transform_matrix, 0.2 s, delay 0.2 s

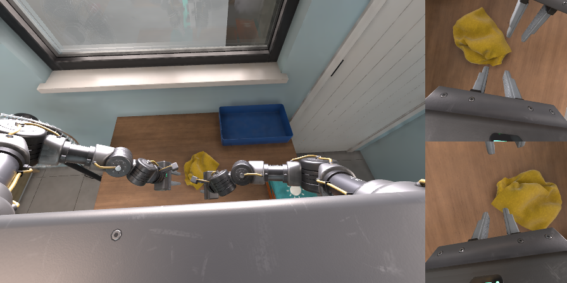R 314 31 60, 18 39 -90, 98 0 20, 31. L 345 141 101, 13 -43 -90, -99 0 -14, 32. Base. Camera 115 -4 855, 48 -3 -88, -6 -100 0
right matrix: -0.081 0.980 0.181 0.314 0.921 0.004 0.390 0.031 0.382 0.198 -0.903 0.060; gripper: 0.031
left matrix: -0.056 -0.991 0.125 0.345 -0.905 -0.002 -0.426 0.141 0.423 -0.137 -0.896 0.101; gripper: 0.032
base: 0.000 0.000 0.000

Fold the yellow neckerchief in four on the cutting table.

right matrix: -0.052 0.983 0.176 0.320 0.964 0.003 0.264 0.051 0.259 0.184 -0.948 0.035
left matrix: -0.056 -0.991 0.125 0.345 -0.904 -0.002 -0.427 0.141 0.423 -0.137 -0.896 0.101
